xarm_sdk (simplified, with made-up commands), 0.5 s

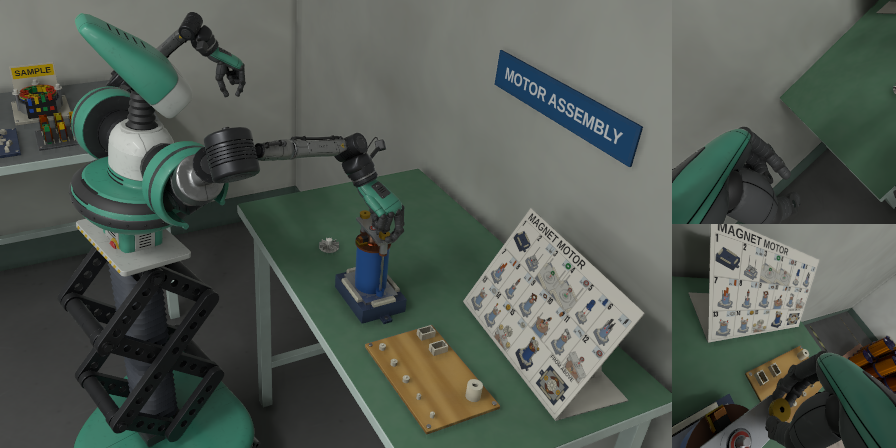R 374 -525 236, 0 1 -100, 24 -97 -1, 17, tips 18 30 124, 24 61 125, 6 62 125, -10 41 57, -21 41 52. L 411 184 338, -1 0 -100, -91 42 1, 8, tips 15 -31 124, 15 -63 126, 7 -44 74, -10 -40 66, -22 -39 59. Base. Camera -631 -1512 1161, 55 64 -54, 77 -64 3
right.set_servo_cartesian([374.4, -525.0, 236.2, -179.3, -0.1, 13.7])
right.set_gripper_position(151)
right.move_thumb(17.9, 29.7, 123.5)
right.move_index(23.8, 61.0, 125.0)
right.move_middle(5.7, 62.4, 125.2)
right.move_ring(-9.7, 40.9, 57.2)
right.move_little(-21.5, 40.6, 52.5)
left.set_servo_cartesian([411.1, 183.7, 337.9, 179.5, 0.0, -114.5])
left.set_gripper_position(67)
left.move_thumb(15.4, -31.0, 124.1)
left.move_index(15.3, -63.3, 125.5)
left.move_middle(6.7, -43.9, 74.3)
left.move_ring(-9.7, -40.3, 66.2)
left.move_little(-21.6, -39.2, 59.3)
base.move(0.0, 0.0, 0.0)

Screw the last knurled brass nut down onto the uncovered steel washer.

right.set_servo_cartesian([368.9, -529.5, 235.3, -180.1, 0.9, -54.0])
right.set_gripper_position(17)
right.move_thumb(14.3, 42.4, 119.6)
right.move_index(22.6, 54.1, 123.1)
right.move_middle(5.9, 55.3, 122.3)
right.move_ring(-10.6, 42.2, 55.9)
right.move_little(-21.5, 41.5, 50.6)
left.set_servo_cartesian([410.3, 183.1, 338.3, 179.5, -0.1, -114.5])
left.set_gripper_position(65)
left.move_thumb(15.4, -31.3, 124.2)
left.move_index(14.8, -62.4, 125.0)
left.move_ring(-9.6, -40.3, 66.1)
left.move_little(-21.2, -38.9, 58.7)
base.move(-0.1, 0.1, 0.0)
